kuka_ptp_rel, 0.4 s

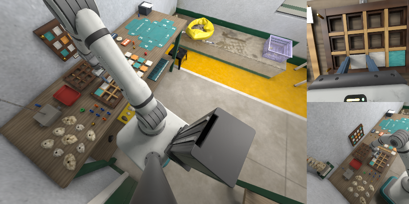R joints 4 35 109 -8 49 -8, 518 -57 856, -22 -8 -97, -18 98 -4, 49. Torso joints 477. Base. Camera -38 104 1486, 26 -32 -91, -77 -63 0

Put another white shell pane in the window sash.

PTP_REL {A1 -0.09, A2 0.24, A3 -0.16, A4 0.00, A5 -0.06, A6 0.11}
GRIP(64.1)
